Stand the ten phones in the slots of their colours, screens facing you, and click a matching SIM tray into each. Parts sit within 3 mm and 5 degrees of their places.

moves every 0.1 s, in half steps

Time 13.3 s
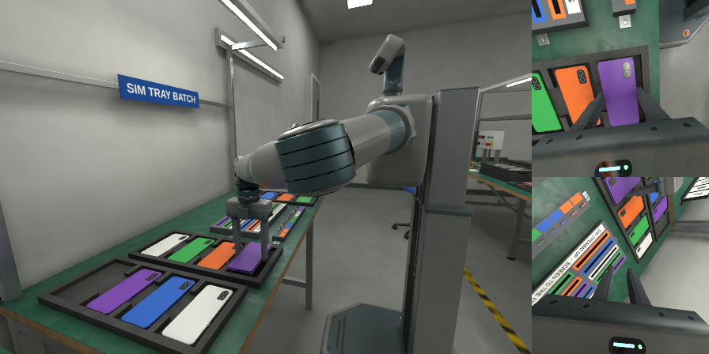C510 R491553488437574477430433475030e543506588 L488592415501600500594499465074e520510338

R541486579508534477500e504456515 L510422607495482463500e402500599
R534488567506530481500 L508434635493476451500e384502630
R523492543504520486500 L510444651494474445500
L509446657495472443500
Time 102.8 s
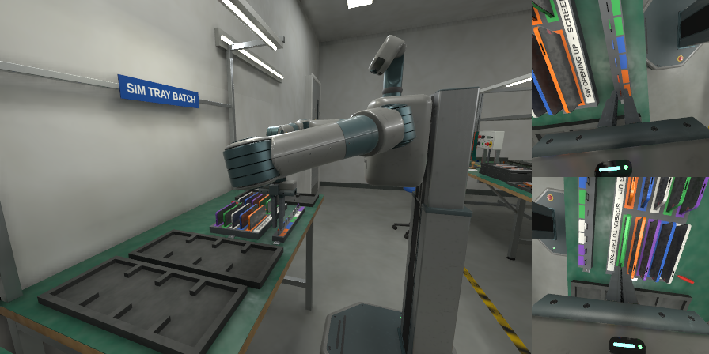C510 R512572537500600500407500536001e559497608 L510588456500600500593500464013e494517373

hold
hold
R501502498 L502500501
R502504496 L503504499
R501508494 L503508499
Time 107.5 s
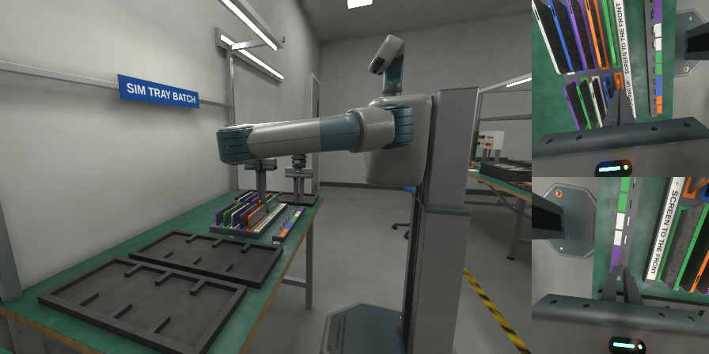C510 R540588531500600500407500536013e563508611 L495572492500600500593500464001e483508409

hold
hold
hold
L500498500
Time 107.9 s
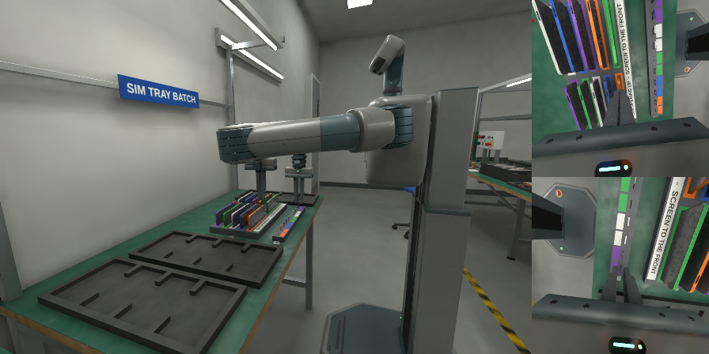C510 R540588531500600500407500536013e563508611 L495572493500600500593500464001e483508409

hold
R503500499 L501500498
R503502499 L502504496
R503506499 L501506494
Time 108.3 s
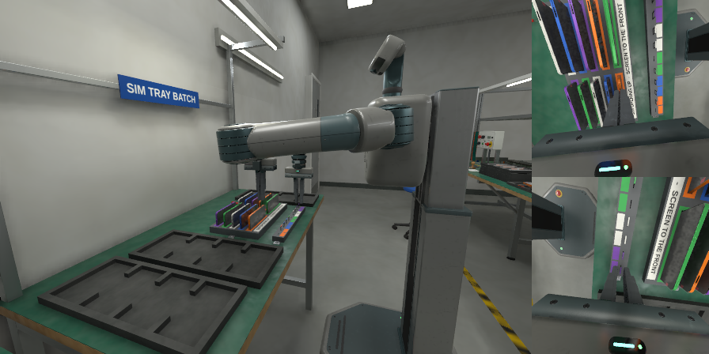C510 R540588531500600500407500536013e563508611 L495572493500600500593500464001e483508409

R503510499 L499508493
R500512500 L499510493
R500512500 L500510496
R503512499 L501512498
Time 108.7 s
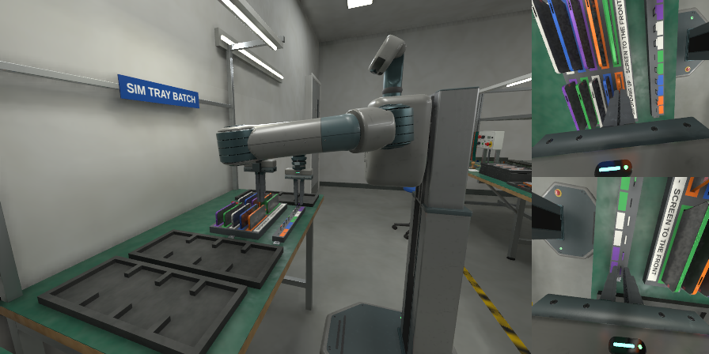C510 R540590531500600500407500536013e563509611 L494574492500600500593500464001e483509408

R503510499 L502512501
R503508499 L502514501
L504514502
L503512499
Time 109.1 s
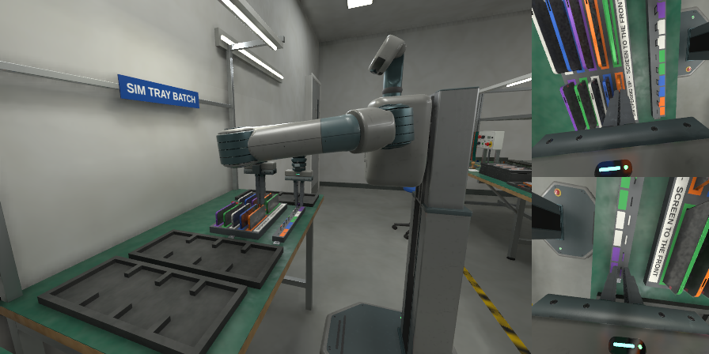C510 R540592531500600500407500536013e564510611 L494576492500600500593500464001e483510408

L503508499
hold
hold
hold
hold
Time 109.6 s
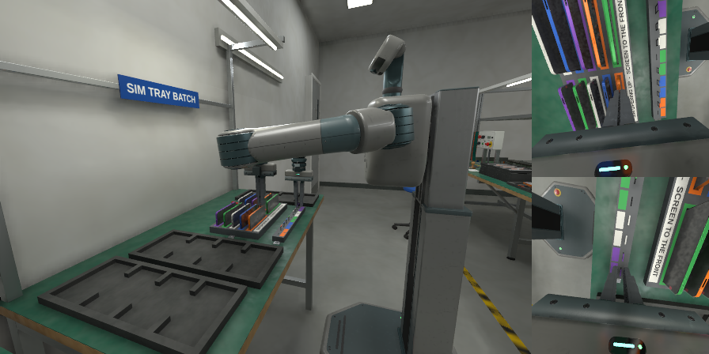C510 R540592531500600500407500536013e564510611 L494577492500600500593500464001e484511408

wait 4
R503498499500500500486 L501498498500500500512
hold
hold
hold
R503492499 L497500501
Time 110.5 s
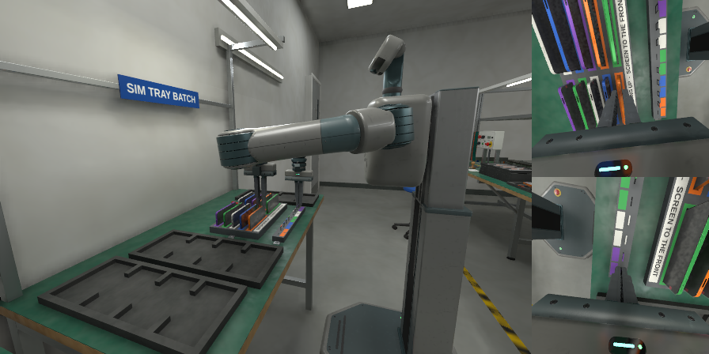C510 R540592531500600500407500536001e564510611 L494577492500600500593500464013e484511407

R503470499 L484502506
R497442501 L476506509
R482408505e498432504 L484516506
R458394512 L495522502
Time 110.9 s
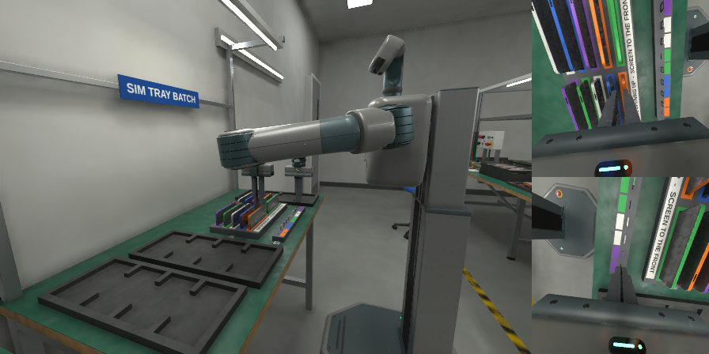C510 R539585531500600500407500536001e564506612 L491578493500600500593500464013e484511408

R419402521 L503518497
R386426531500500500500 L505506498
R360452539 L505484498
R350470543 L517464492
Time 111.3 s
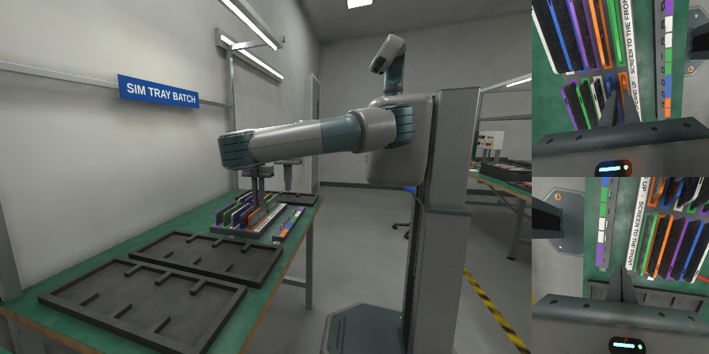C510 R524572536501600500407501536001e562496611 L492579493500600500593500464013e484512408

R350486543e466494468 L555460479
R361496537e463500464 L601470464
R388506531e465506465 L639492457
R420512522e475508473 L653510471
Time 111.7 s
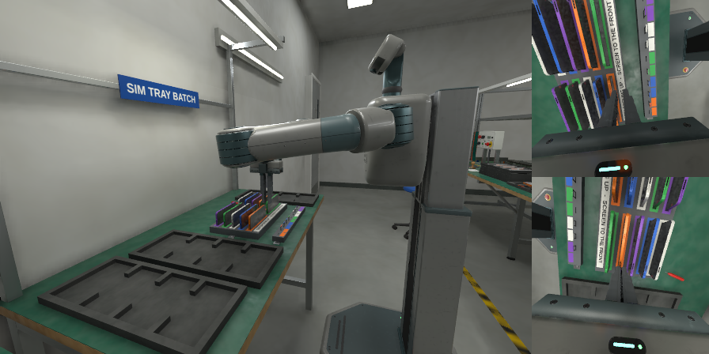C510 R501570542501600499407501536001e557496605 L503574488499600500593501464013e484510406

R454510515e485508485 L645522514498500499500e496522573
L628530561
R494502504 L601536604
L574544614
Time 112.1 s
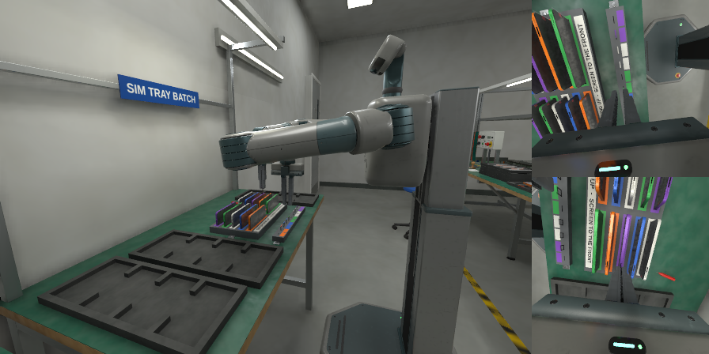C510 R495572544500600500407500536001e555496604 L524579494499600500593501464013e483514421

L546554588
L525556553
L511542520
hold
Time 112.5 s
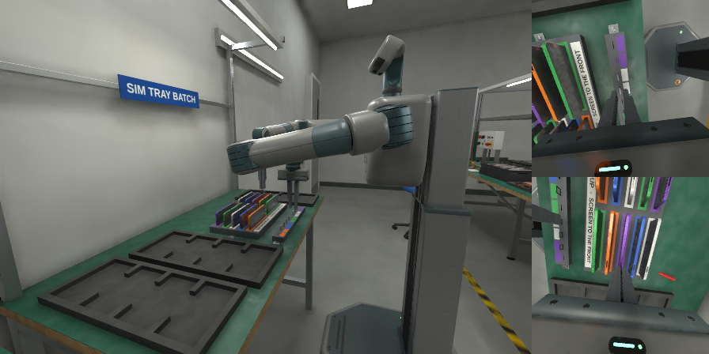C510 R495572544500600500407500536001e555496604 L530586505500600499593500464013e486520434

hold
hold
hold
hold
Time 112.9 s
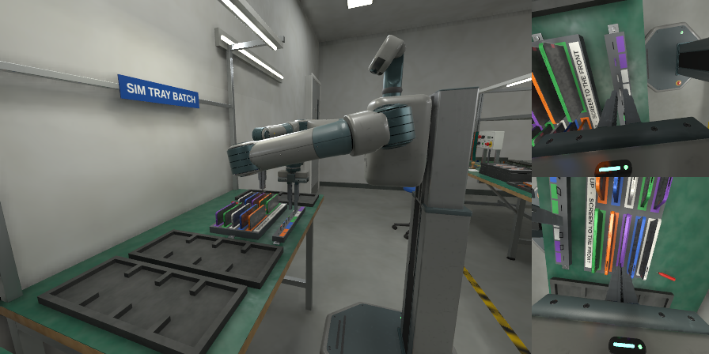C510 R495572544500600500407500536001e555496604 L530588506500600500593500464013e486521434

hold
hold
R502498496
hold
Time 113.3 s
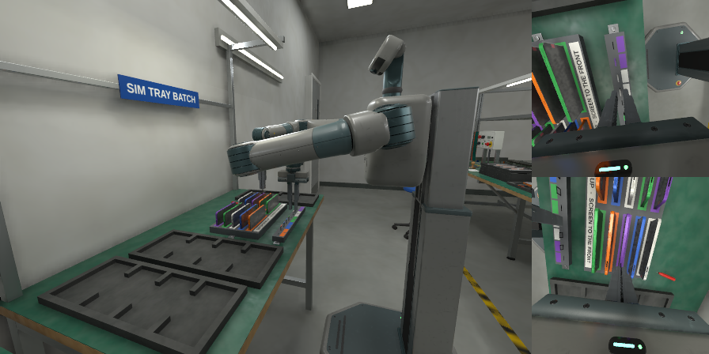C510 R495572544500600500407500536001e555496604 L530588506500600500593500464013e486521434

hold
hold
hold
hold
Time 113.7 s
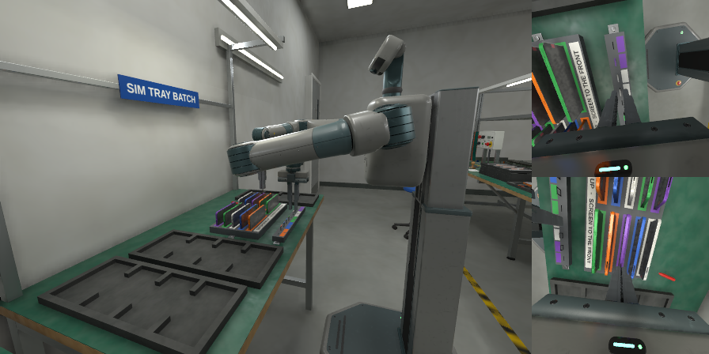C510 R495572544500600500407500536001e555496604 L530588506500600500593500464013e486521434

hold
R501500498 L501500498
R502502496 L501504498
R501506494 L501508498
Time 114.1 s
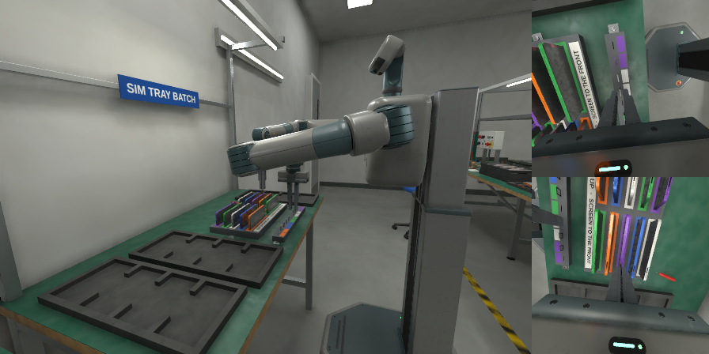C510 R495572544500600500407500536001e555497603 L530588506500600500593500464013e486521434

R499508493 L503510499
R499510493 L503512499
R500510496 L503512499
R503512499 L500512500
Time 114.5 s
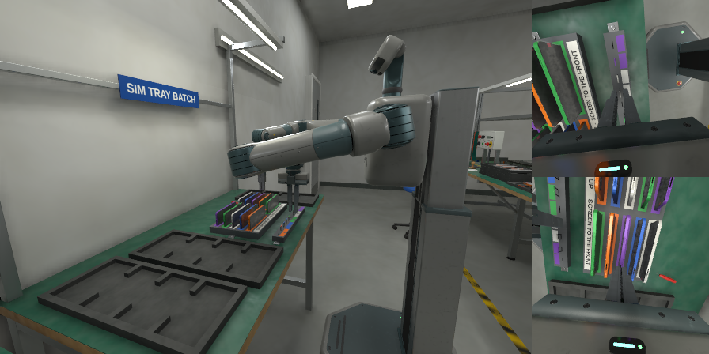C510 R495574543500600500407500536001e554498603 L530590506500600499593500464013e486522434

R503512499 L500510500
R503514499
R503514499 L503502499
R503512499 L503500499
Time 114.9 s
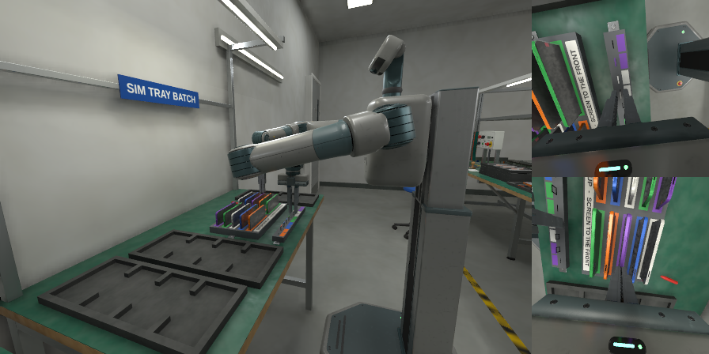C510 R495577543500600500407500536001e554499603 L530592506500600500593500464013e486523434

hold
hold
hold
hold
R501498498500500500512 L501498498500500500486
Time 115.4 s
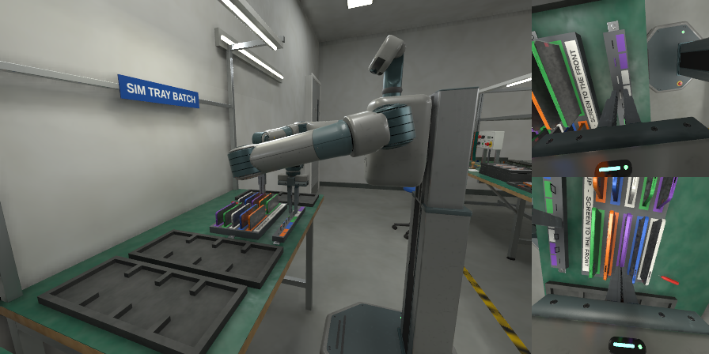C510 R495577543500600500407500536001e554500603 L530592506500600500593500464013e486524434

hold
hold
hold
R497500501 L503490499
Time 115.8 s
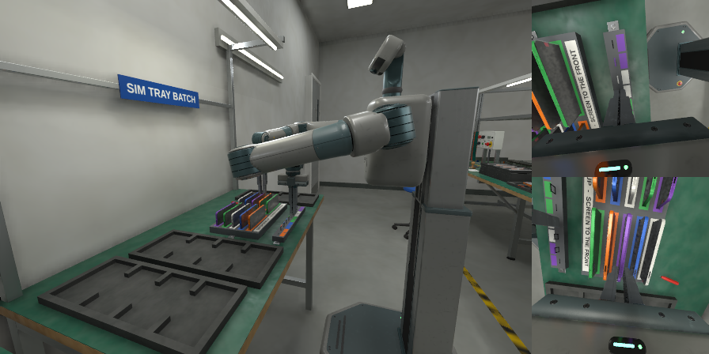C510 R495577543500600500407500536013e554500603 L530592506500600500593500464001e486524434

R482502507 L503470499
R474506508 L501442494
R482516505 L494414480
R496522500 L485406454
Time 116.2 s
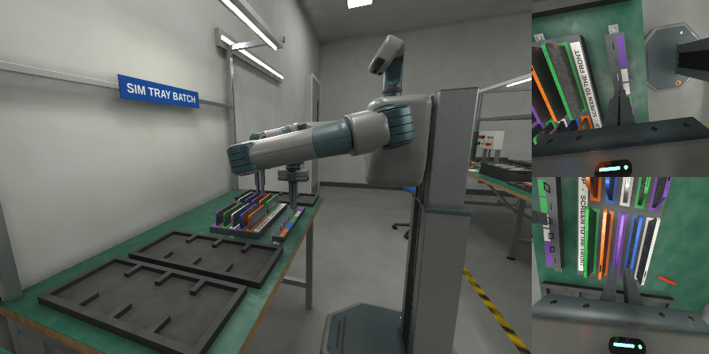C510 R492578544500600500407500536013e553500602 L530585505500600500593500464001e485519434

R505518498 L472426415
R505506498 L454452392
R505482498 L427470389
R521466492 L399472416
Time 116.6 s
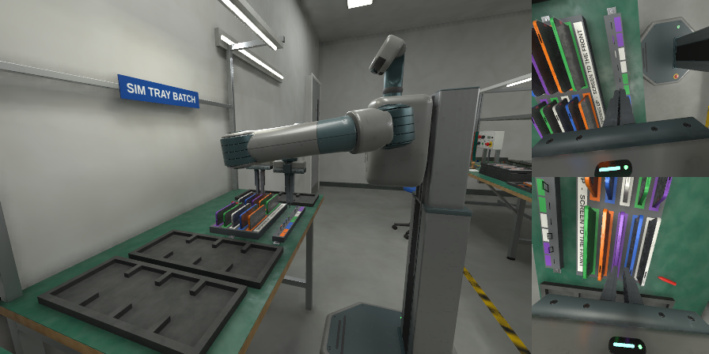C510 R492579544500600500407500536013e553501602 L525576493500600500593500464001e483512417

R558458478 L380468465
R602466462 L371468509
R635486452 L365474539
R649500445e525496527 L363484553
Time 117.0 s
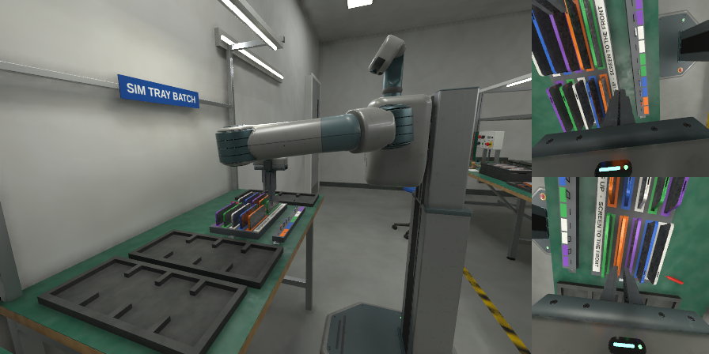C510 R504574539500600500407500536013e557498605 L503571488501600499593499464001e483508407

R651508435 L362494555e495488535
R642512421 L373502549e496494538
R620514396 L400508539e497496536
R586516374 L431512527
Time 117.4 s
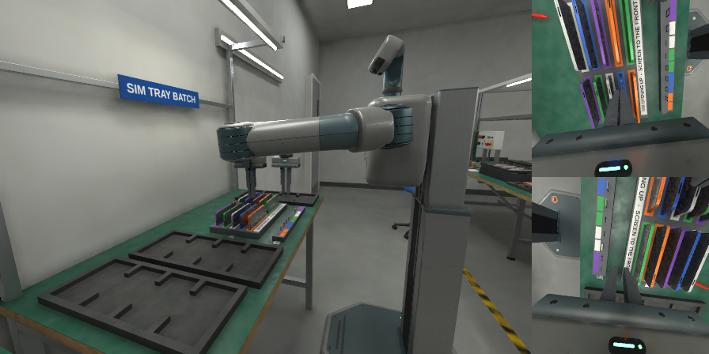C510 R526575527499600500407499536013e557498605 L483570497501600499593499464001e483506412

R542516355 L462512516
R502514346
R471514343
R455518345
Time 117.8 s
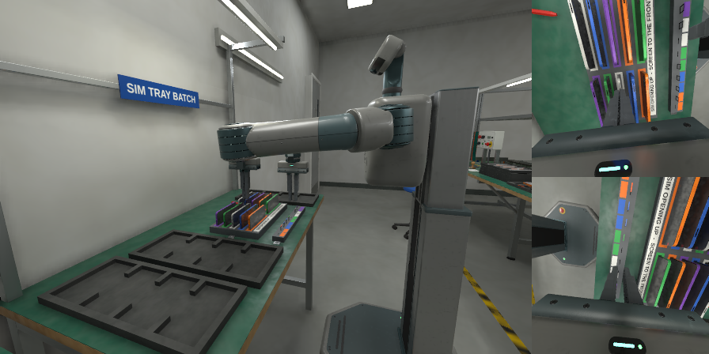C510 R530578507500600500407500536013e542501587 L478572499500600500593500464001e483507414

R448524350
R453532370499500502500
R467546411
R482550453
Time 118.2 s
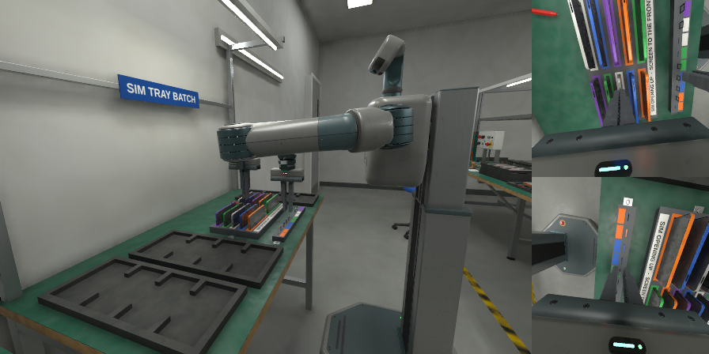C510 R521583482501600501407500536013e532506565 L478572498500600500593500464001e483507414

R494538484
hold
hold
hold
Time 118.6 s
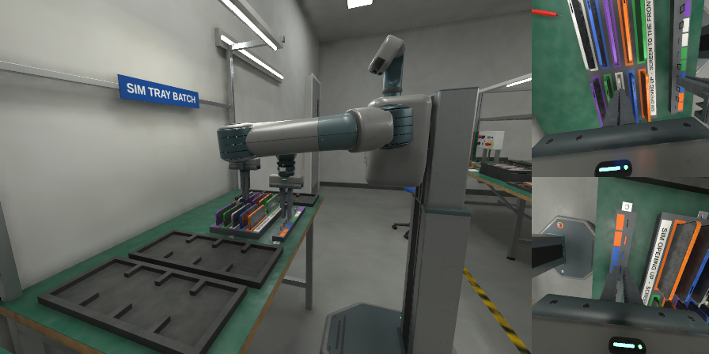C510 R520588480500600500407500536013e532509563 L478572499500600500593500464001e483507414

hold
hold
hold
R503498503
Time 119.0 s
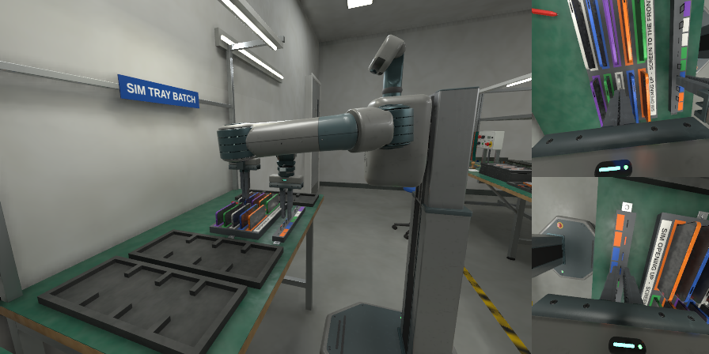C510 R520588480500600500407500536013e532509563 L478572498500600500593500464001e483507414

hold
hold
hold
hold
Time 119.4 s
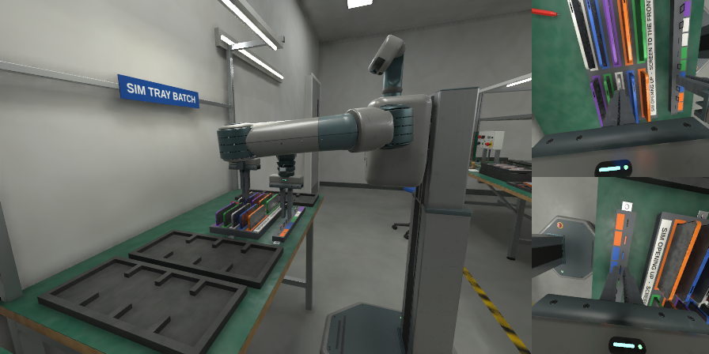C510 R520588481500600500407500536013e532509563 L478572498500600500593500464001e483507414

hold
hold
R502502501 L503502499
R501506503 L501504498
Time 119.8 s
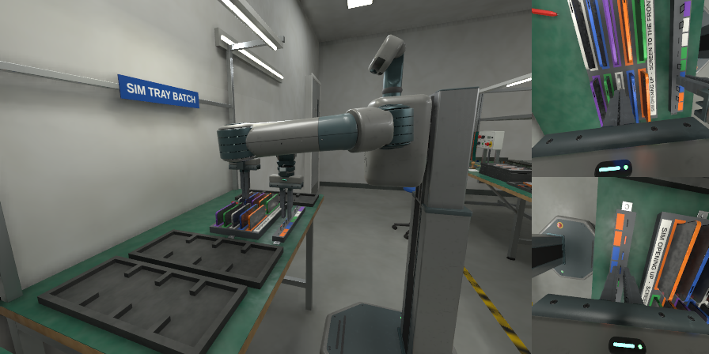C510 R520588481500600500407500536013e532509563 L478572498500600500593500464001e483507414

R502510501 L500508496
R502512501 L500508496
R502512501 L502510496
R504512502 L503512499
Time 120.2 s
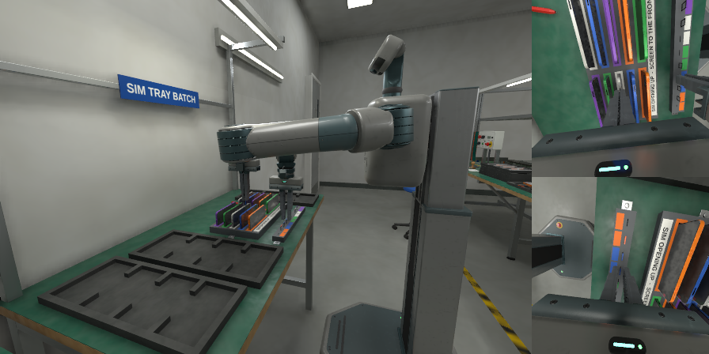C510 R520590481500600500407500536013e532511563 L477574498500600500593500464001e483508413

R504510502 L504514502
R504508502 L504514502
L504514502
R502502501 L504512502
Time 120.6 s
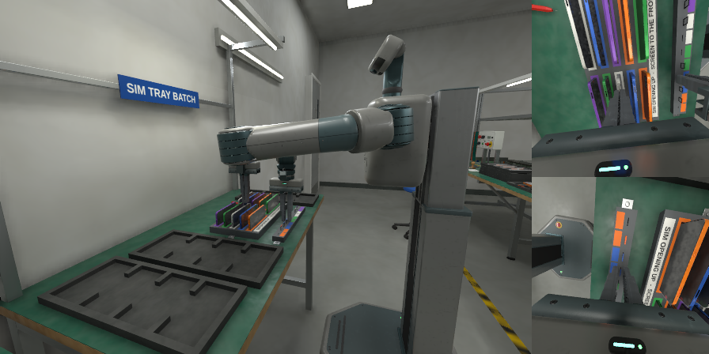C510 R520592481500600500407500536013e532512563 L477576498500600500593500464001e483509413

hold
hold
L502500501
hold
hold
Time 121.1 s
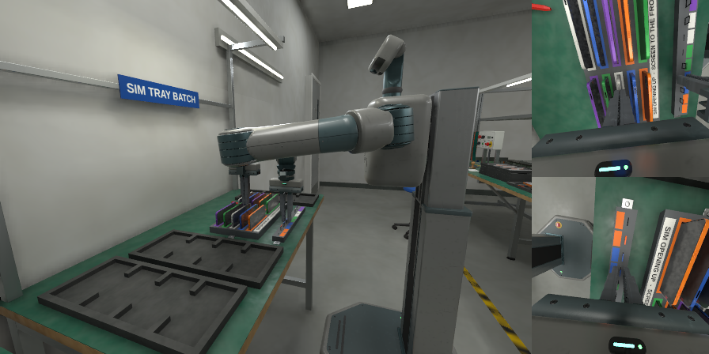C510 R520592481500600500407500536013e532512563 L477577498500600500593500464001e483510413

R502498501500500500486 L502498501502500501512
hold
hold
hold
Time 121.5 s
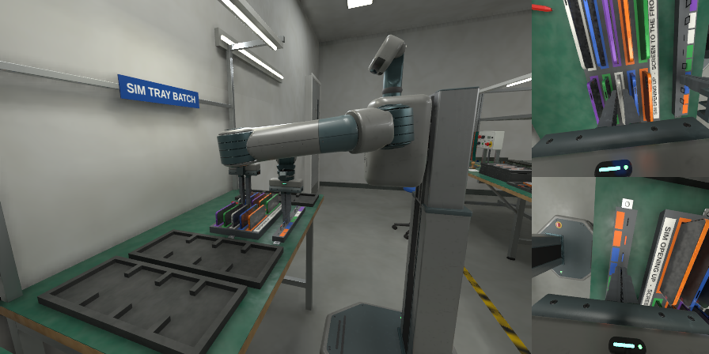C510 R520592481500600500407500536001e532512563 L477577498500600500593500464013e483510413

R504484502 L494500504
R504462502e498474504 L480502511
R506434511e501450518 L477508512
R515410531e508438536 L488518508
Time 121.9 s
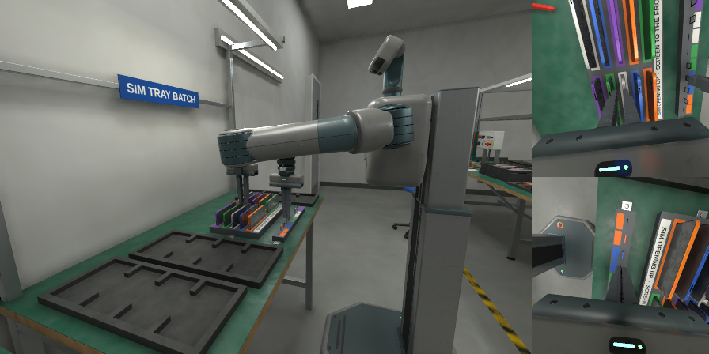C510 R520588481500600500407500536001e532508564 L475578499500600501593500464013e483510414

R526412564e522440569 L499522502
R543436600
R552466630 L505500498
R558484646 L504478500
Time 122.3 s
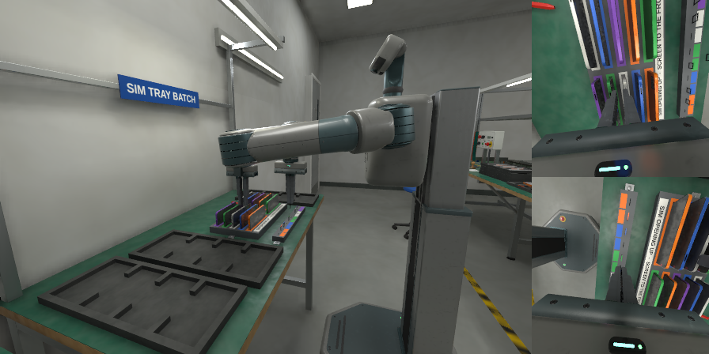C510 R525576494499600500407499536001e537500577 L474579499500600500593501464013e483511415

R555490653 L526464492
R548488654 L562458477
R520482649e601484628 L602468462
R476474634e587476600 L631486451
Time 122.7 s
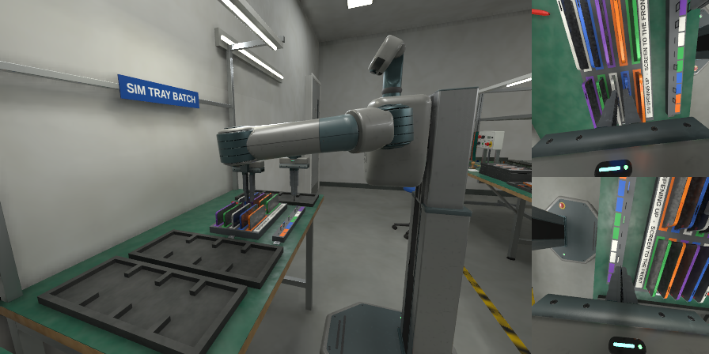C510 R532574521500600499407500536001e552499600 L484574496499600501593501464013e483509411

R428472613 L643500447
R389472589 L650508448
R366480572 L651512464e501516503
R354488563 L653514491e498518543
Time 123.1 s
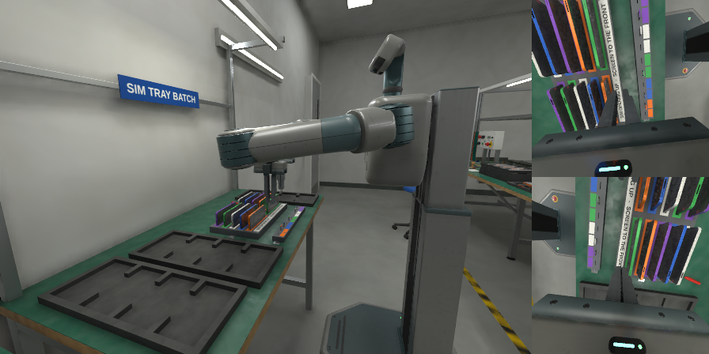C510 R515570535501600500407501536001e559496608 L507575488499600501593502464013e484511406

R353494560 L644516531e495516590
R353498560 L628516572e499522631
R372504553 L606516606
R399510541 L583516629
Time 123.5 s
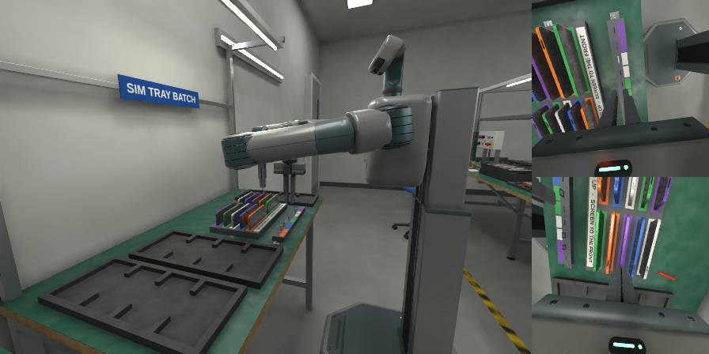C510 R493570545501600500407501536001e555496604 L526578499499600500593501464013e483514424

R434512526 L568520637
R464508512 L558528637
L547538612
L531550573
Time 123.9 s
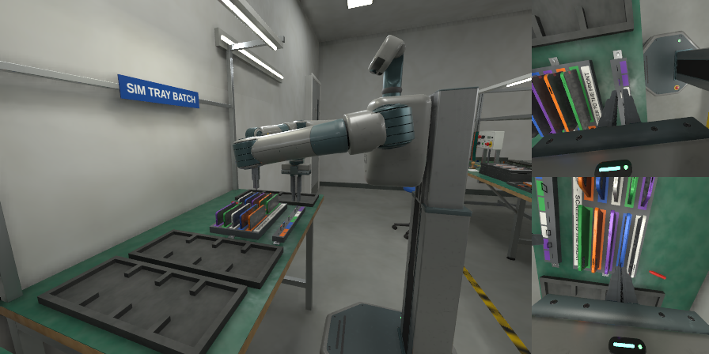C510 R487572548500600500407500536001e553498601 L535583520500600499593500464013e488517448

L515548535
hold
hold
R502498496
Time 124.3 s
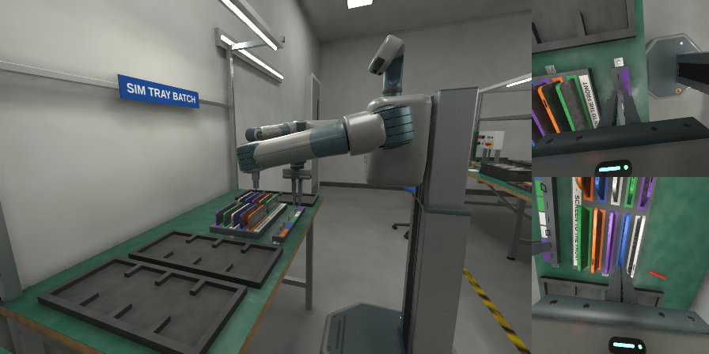C510 R487572547500600500407500536001e553498601 L536588523500600500593500464013e490522452

L503500499500500500500
hold
hold
hold
